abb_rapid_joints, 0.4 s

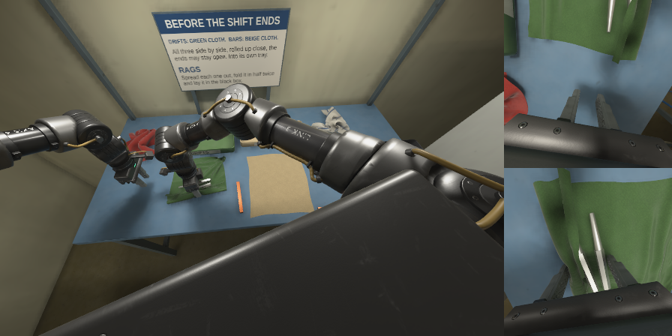R joints 82 -16 -119 61 -63 5 87, 503 65 16, 0 0 -100, 99 -12 0, 69. L joints 92 23 -122 79 -59 7 40, 584 248 72, 0 0 -100, -95 30 0, 30. Torso joints 838. Base. Head -23 57. Camera 114 -27 670, 50 -21 -84, -39 -92 0
T_ROB_R: MoveAbsJ [81.6,-16.1,-119.4,60.7,-62.5,5.5,87.4], vmax, fine, tool0;
T_ROB_R: g_MoveTo 69.0;
T_ROB_L: MoveAbsJ [92.1,23.3,-122.1,79.3,-59.5,7.2,39.9], vmax, fine, tool0;
T_ROB_L: g_MoveTo 30.3;
Set_torso [837.9];
Set_base [0.0,0.0,0.0];
Set_head [-23.0,57.4];

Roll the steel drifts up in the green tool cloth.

T_ROB_R: MoveAbsJ [81.5,-16.4,-119.7,59.7,-62.5,6.1,86.8], vmax, fine, tool0;
T_ROB_R: g_MoveTo 52.0;
Set_head [-22.8,57.3];
